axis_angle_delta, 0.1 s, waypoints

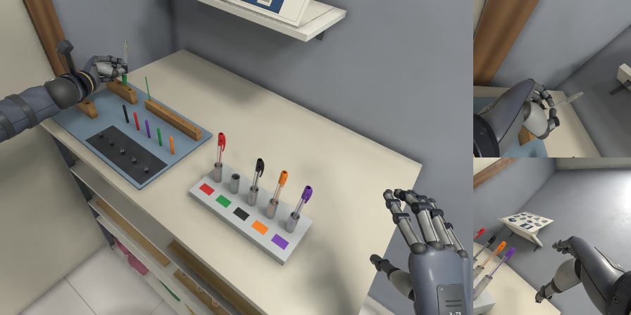R 542 -253 181, 68 60 -42, 31 29 91, 96, tips 15 -12 123, 21 106 124, 4 106 125, -13 107 122, -28 104 102. L 637 506 118, 95 -26 -19, -26 -96 6, 0, tips 18 -36 106, 19 -54 108, 7 -44 64, -10 -42 58, -21 -41 52. Base. Camera 214 -182 553, 58 38 -72, 61 -79 8

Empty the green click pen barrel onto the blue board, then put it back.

right position: 0.0 0.0 0.0; rotation: 0.06 1.00 -0.03 0.4; thumb: 0.0 0.0 0.0; index: 0.0 0.0 0.0; middle: 0.0 0.0 0.0; ring: 0.0 0.0 0.0; little: 0.0 0.0 0.0
left position: -0.9 0.2 -0.4; rotation: -0.24 -0.97 0.10 6.3; gripper: 0.0; thumb: 0.0 -0.3 -0.1; index: 0.1 0.5 -0.3; middle: 0.0 0.0 0.0; ring: 0.1 0.0 0.0; little: 0.1 0.0 0.0
base: 0.0 0.0 0.0
